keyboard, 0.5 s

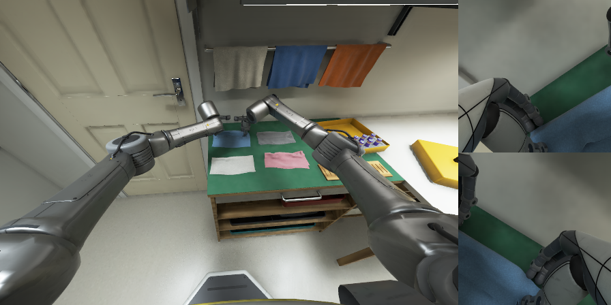R 88 546 703, -6 100 5, -2 -5 100, 24, tips 15 29 134, 25 69 136, 7 69 135, -11 70 131. L -79 546 708, 3 100 5, 9 5 -99, 24, tips 15 -29 134, 25 -69 135, 6 -70 135, -11 -70 131. Base. Head -4 45. Camera 564, 0 72 70, 100 0 0

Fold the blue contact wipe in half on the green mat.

R> s7 z19 thumb -1 -7 -1 index 0 8 0 middle 0 7 0 ring 0 8 0 L> a1 s5 i1 z18 thumb -1 6 0 index 0 -7 0 middle 0 -6 0 ring 0 -7 0
